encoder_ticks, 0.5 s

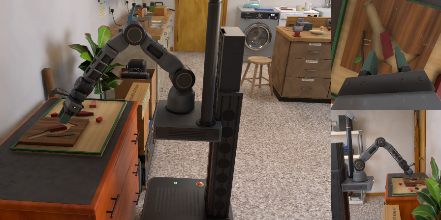R joints -13 40 102 74 9 95, 613 160 79, 53 28 -80, 46 -89 0, 41. Torso joints 444. Base. Camera 47 1514 755, 5 -91 -41, -100 -7 1
1895,2501,3204,2889,2146,3126,41,444,0,0,2048

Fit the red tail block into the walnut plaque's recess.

1897,2549,3168,2963,2150,3043,41,444,0,0,2048
